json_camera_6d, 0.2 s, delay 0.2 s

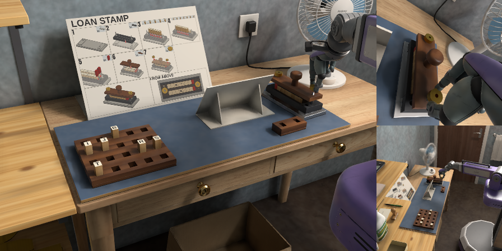R 366 -117 1130, -1 86 50, -3 -50 86, 4, tips 15 29 122, 15 64 122, 7 33 70, -7 29 65, -17 31 57. Base. Camera 566, 1 -87 -50
{"arm": {"position": [0.366, -0.117, 1.130], "rotation": [-1.000, 0.004, -0.027, -0.025, -0.503, 0.864], "gripper": 0.004, "thumb": [0.015, 0.029, 0.122], "index": [0.015, 0.064, 0.122], "middle": [0.007, 0.033, 0.070], "ring": [-0.007, 0.029, 0.065], "little": [-0.017, 0.031, 0.057]}, "base": [0.000, 0.000, 0.000]}

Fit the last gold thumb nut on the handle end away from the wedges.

{"arm": {"position": [0.365, -0.116, 1.131], "rotation": [-1.000, 0.004, -0.027, -0.025, -0.503, 0.864], "gripper": 0.000, "thumb": [0.016, 0.041, 0.118], "index": [0.018, 0.051, 0.120], "middle": [0.007, 0.032, 0.070], "ring": [-0.008, 0.029, 0.063], "little": [-0.016, 0.031, 0.058]}, "base": [0.000, 0.000, 0.000]}
